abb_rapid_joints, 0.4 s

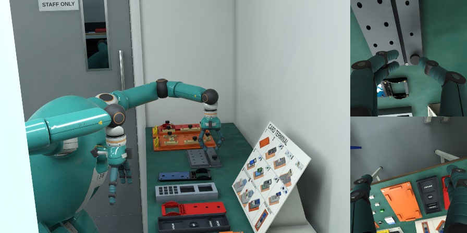R joints 121 120 -79 134 114 -93 -49, 326 -368 171, 0 1 -100, 0 100 1, 126, tips 0 -75 146, 12 74 147, -12 74 147. L joints 102 79 -71 95 -83 88 41, 544 314 79, 0 -1 -100, 100 3 0, 34, tips 0 26 145, 12 -25 147, -12 -25 147. Torso joints 385. Base. Camera 726 -1563 720, -17 95 -25, 98 17 -4
T_ROB_R: MoveAbsJ [121.4,120.0,-78.9,133.6,113.6,-92.8,-48.7], vmax, fine, tool0;
T_ROB_R: g_MoveTo 126.1;
T_ROB_R: Set_thumb [0.0,-74.9,145.6];
T_ROB_R: Set_index [11.5,73.6,146.7];
T_ROB_R: Set_middle [-11.5,73.6,146.7];
T_ROB_L: MoveAbsJ [102.1,79.2,-70.7,94.5,-83.3,87.9,41.1], vmax, fine, tool0;
T_ROB_L: g_MoveTo 34.2;
T_ROB_L: Set_thumb [0.0,26.4,145.2];
T_ROB_L: Set_index [11.5,-25.0,146.6];
T_ROB_L: Set_middle [-11.5,-24.9,146.7];
Set_torso [384.6];
Set_base [0.0,0.0,0.0];

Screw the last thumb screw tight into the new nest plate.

T_ROB_R: MoveAbsJ [121.4,120.1,-78.9,133.6,113.6,-92.8,-48.8], vmax, fine, tool0;
T_ROB_L: MoveAbsJ [102.2,75.3,-71.2,91.5,-84.6,87.6,43.9], vmax, fine, tool0;
T_ROB_L: g_MoveTo 34.0;
T_ROB_L: Set_thumb [0.0,26.5,145.2];
T_ROB_L: Set_index [11.5,-25.1,146.5];
T_ROB_L: Set_middle [-11.5,-25.0,146.7];
Set_base [0.1,-0.1,0.0];
